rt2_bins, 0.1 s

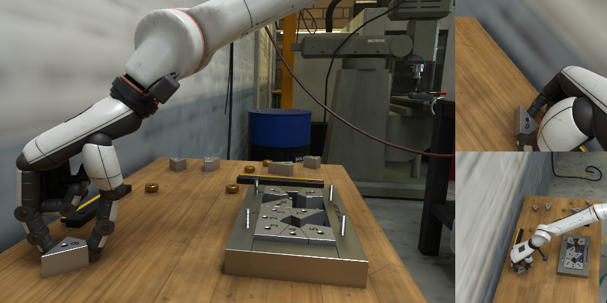R 791 229 35, 3 1 -100, 94 35 3, 19, tips 22 38 176, 22 95 179, 9 62 106, -14 57 94, -30 55 84. Base. Camera 520 618 243, 16 -97 -20, -99 -16 1

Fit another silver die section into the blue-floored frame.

0 128 128 128 128 128 128 248 129 134 127 129 122 127 128 128 127 128 128 126 128 129 127 128 128 128
